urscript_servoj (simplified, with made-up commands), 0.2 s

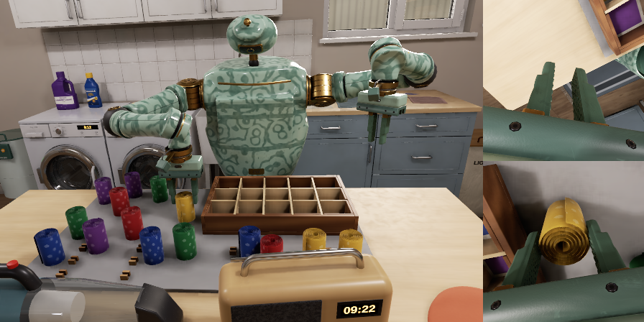R joints 92 38 -79 98 -136 119 18, 515 -180 73, 0 0 -100, 1 -100 0, 49. L joints 130 67 -100 111 153 -128 46, 433 342 213, 0 -1 -100, -69 -72 0, 20. Torso joints 277. Base. Camera 1314 63 504, -92 -9 -37, -8 100 -4
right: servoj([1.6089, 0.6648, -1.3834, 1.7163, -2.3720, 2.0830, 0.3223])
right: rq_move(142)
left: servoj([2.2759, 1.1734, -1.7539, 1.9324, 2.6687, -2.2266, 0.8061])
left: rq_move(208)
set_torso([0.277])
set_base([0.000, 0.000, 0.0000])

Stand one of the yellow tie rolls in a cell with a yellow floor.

right: servoj([1.6614, 0.6586, -1.3829, 1.7127, -2.3513, 2.1252, 0.3063])
right: rq_move(156)
left: servoj([2.2760, 1.1747, -1.7537, 1.9330, 2.6686, -2.2268, 0.8055])
set_base([0.000, 0.000, -0.0004])
